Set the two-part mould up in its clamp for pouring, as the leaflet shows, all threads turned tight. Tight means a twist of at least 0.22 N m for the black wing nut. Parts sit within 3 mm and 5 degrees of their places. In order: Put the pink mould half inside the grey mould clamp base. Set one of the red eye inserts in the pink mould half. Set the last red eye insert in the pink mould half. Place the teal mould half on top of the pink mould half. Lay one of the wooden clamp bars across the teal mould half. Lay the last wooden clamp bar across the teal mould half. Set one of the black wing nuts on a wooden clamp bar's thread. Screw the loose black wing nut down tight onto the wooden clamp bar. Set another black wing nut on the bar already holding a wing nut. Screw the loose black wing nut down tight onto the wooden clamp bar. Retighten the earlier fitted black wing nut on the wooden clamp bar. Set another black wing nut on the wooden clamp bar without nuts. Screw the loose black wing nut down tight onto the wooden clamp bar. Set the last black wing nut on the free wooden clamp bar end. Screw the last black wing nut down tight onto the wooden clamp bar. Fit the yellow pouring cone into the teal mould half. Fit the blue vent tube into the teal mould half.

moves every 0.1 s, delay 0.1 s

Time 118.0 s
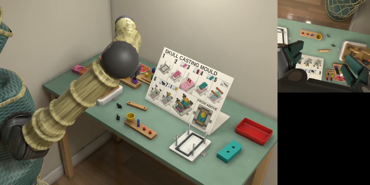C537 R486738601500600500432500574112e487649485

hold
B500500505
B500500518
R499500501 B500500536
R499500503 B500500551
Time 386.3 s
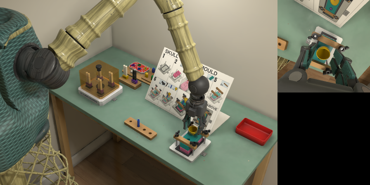C537 R563782554500600500588500453054e511621591

R499500500500465500500
R499499500499465500500
R500499500499465500500
R499499500500465500500
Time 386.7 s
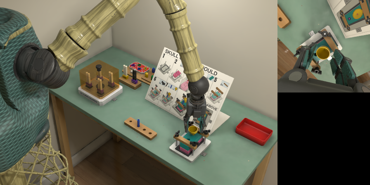C537 R562782554500600500600500504054e514616579

R499499500500465500500
R499500499500465500500
R499500500500468500500
R499502500500478500500
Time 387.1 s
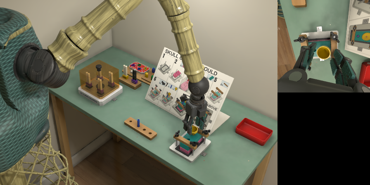C537 R562782553500600500584500554054e516613569

R499504500500488499500
R498506500
R499505500500499500500
hold
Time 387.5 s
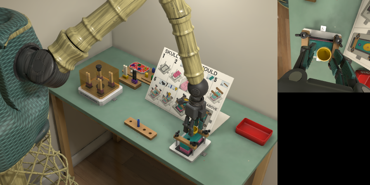C537 R562784553500600500574499567054e518614564

R499500500
hold
hold
hold
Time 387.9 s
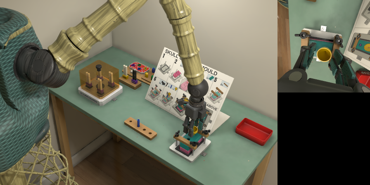C537 R562784553500600500574500567054e518614564

hold
R501500501
R503500502
R504499503
R503499503
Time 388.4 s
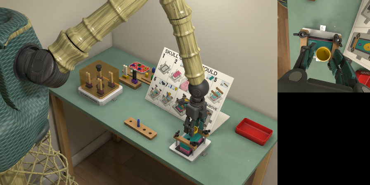C537 R563784554500600500575500567054e519615564

R502498503
R502498502
R502497502
R502498502
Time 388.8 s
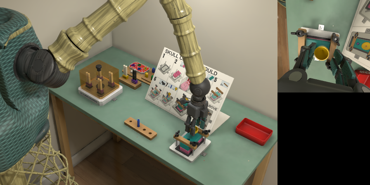C537 R564784555500600500574500567054e518615566

R502498502
R502498502
hold
hold
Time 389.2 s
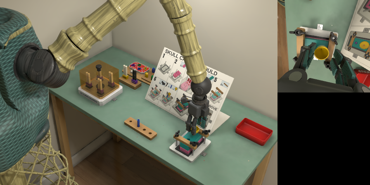C537 R566783556500600500574500567054e518615567

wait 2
R498500499
R496501498
R496501498
R496501498
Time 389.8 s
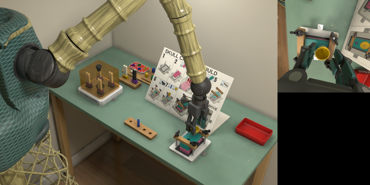C537 R565784555500600500575500567054e518615566

R496501498
R497501499
hold
R499499500
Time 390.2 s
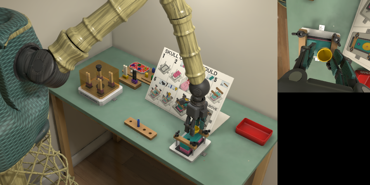C537 R564784554500600500575500567054e519615565

R499499500
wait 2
R498500499
R497499498
R496499498
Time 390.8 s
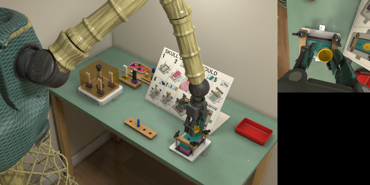C537 R563785554500600500575500567054e519615565

R497498499
R497498499
R497498499
R497498498
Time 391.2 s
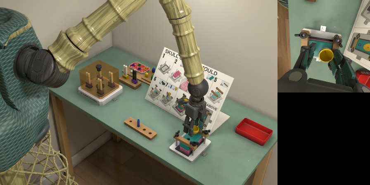C537 R562784553500600500575500567054e518614564

hold
hold
hold
hold
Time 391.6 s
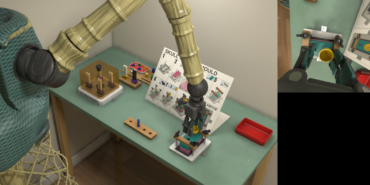C537 R562784553500600500574500567054e518614564

hold
R500500501
R502500502
R503501502
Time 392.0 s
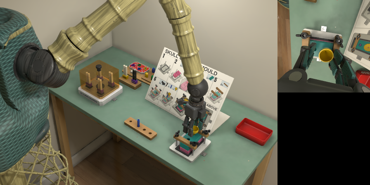C537 R562784553500600500575500567054e518614564

R503501502
R502501502
R501500502
hold
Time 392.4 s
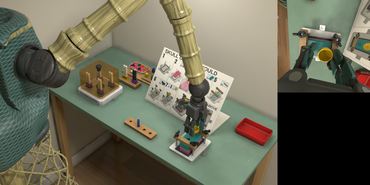C537 R563784554500600500575500567054e519615565

hold
hold
R498499499
R496499498
R496499498
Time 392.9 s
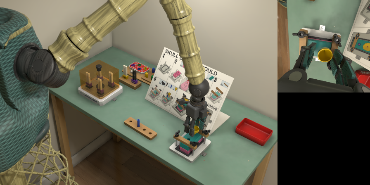C537 R563784554500600500575500567054e518615565

R497498498
R497498498
R497498499
hold
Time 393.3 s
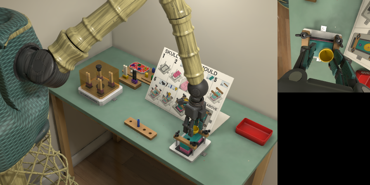C537 R562784553500600500574500567054e518614564

hold
hold
R500499500
R501500501
R502500502
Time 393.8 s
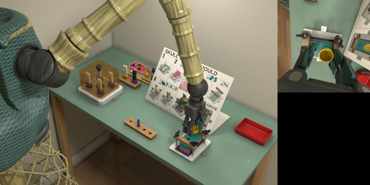C537 R562784553500600500575500567054e518614564

R502500502
R502501502
R502501502
R502500502
